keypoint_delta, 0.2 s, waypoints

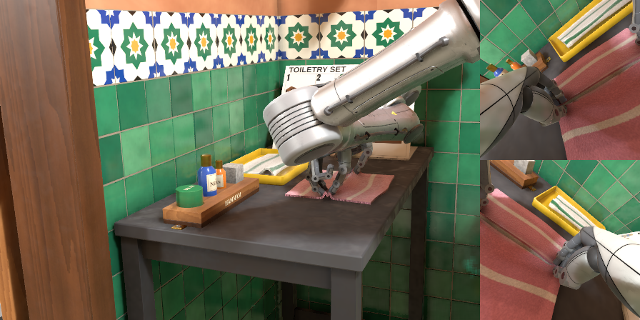R 282 347 1378, 0 100 0, -90 0 44, 2, tips 18 46 130, 24 64 135, 7 65 133, -11 45 61. L 193 348 1200, 0 100 1, 89 0 -45, 2, tips 18 -49 131, 25 -67 135, 7 -67 134, -11 -44 68. Base. Camera 1186, -1 22 98, 100 4 0

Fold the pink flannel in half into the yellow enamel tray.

R499475499498499502506499498t504531484i497476490m499484493r500501499 L500473502497501502505501498t503470482i497520492m499516492r500498493 B500499500
